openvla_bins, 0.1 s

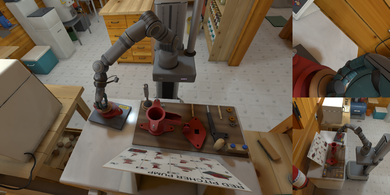R -235 44 784, 9 62 78, -33 76 -57, 20, tips 13 22 105, 20 55 105, 5 55 105. Base. Camera 722, -9 -63 -78

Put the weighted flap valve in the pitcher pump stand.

131 130 130 127 127 129 18 128 128 128 128 128 128 128 128 128 128 128 128
